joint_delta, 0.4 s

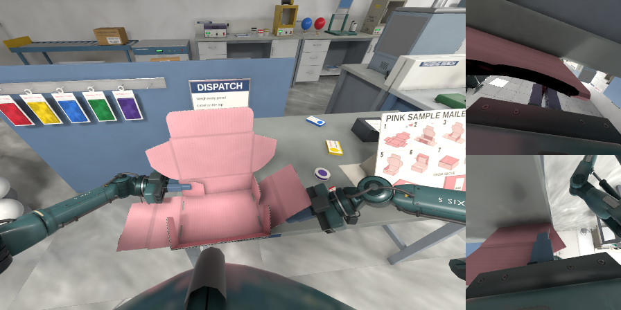R joints 63 81 -96 121 -56 34 -86, 335 -195 861, 12 76 -63, -99 3 -14, 0. L joints 51 40 -79 64 -14 67 -112, 486 102 858, -4 -100 -5, 100 -4 -8, 7. Torso joints 383. Base. Head -6 42. Camera 110 -9 1318, 74 -8 -67, -11 -99 0

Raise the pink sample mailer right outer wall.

R614402486563204593832501 L501491493504494495507497 T499 B500500500
